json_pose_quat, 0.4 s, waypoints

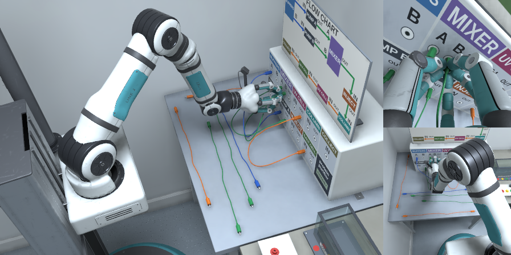R 713 196 163, 98 -7 -19, -12 -95 -30, 11, tips 0 -15 144, 13 -4 144, 8 10 143, -6 11 143, -13 -5 143. Camera 163 -771 1170, 16 68 -72, 94 -33 -10
{"arm": {"position": [0.713, 0.196, 0.163], "rotation": [0.077, -0.758, 0.146, -0.631], "gripper": 0.011, "thumb": [0.000, -0.015, 0.144], "index": [0.013, -0.004, 0.144], "middle": [0.008, 0.010, 0.143], "ring": [-0.006, 0.011, 0.143], "little": [-0.013, -0.005, 0.143]}}

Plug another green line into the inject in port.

{"arm": {"position": [0.698, 0.197, 0.168], "rotation": [0.062, -0.785, 0.153, -0.597], "gripper": 0.022, "thumb": [0.000, -0.020, 0.146], "index": [0.019, -0.006, 0.146], "middle": [0.013, 0.016, 0.146], "ring": [-0.012, 0.017, 0.146], "little": [-0.019, -0.007, 0.146]}}
